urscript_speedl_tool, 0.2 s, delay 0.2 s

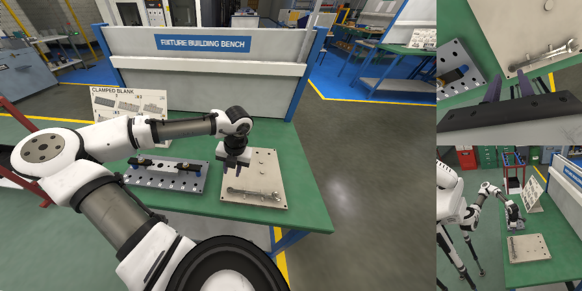R 50 445 320, 0 100 0, 95 0 -30, 34. Base. Head 8 44. Camera 555, 0 70 72, 100 0 0

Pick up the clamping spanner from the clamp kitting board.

speedl(in_tool([-0.047, 0.100, -0.001, -0.01, -0.01, -1.66]), a=5)
rq_move(176)
set_base([0.000, 0.000, 0.00])
set_head([0.00, 0.00])
